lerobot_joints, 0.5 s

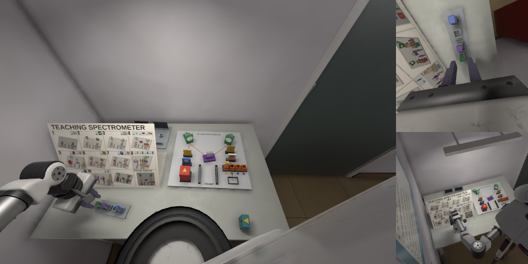R joints -103 102 103 122 85 73 104, 533 285 86, 0 -1 -100, -86 50 0, 26. Torso joints 684. Base. Head -20 48. Camera 244 -27 654, 63 -23 -74, -34 -94 0
{"j1.pos": -103.2, "j2.pos": 102.1, "j3.pos": 102.7, "j4.pos": 121.7, "j5.pos": 85.5, "j6.pos": 72.9, "j7.pos": 103.8, "grip.pos": 24, "t1.pos": 684.3, "forward.pos": 0.0, "left.pos": 0.0, "turn_left.pos": 0.0, "pan.pos": -20.0, "tilt.pos": 47.9}

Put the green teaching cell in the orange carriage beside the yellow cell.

{"j1.pos": -103.0, "j2.pos": 101.9, "j3.pos": 103.1, "j4.pos": 121.7, "j5.pos": 86.1, "j6.pos": 72.5, "j7.pos": 103.5, "grip.pos": 24, "t1.pos": 684.3, "forward.pos": -0.2, "left.pos": 0.0, "turn_left.pos": 0.0, "pan.pos": -20.0, "tilt.pos": 47.9}
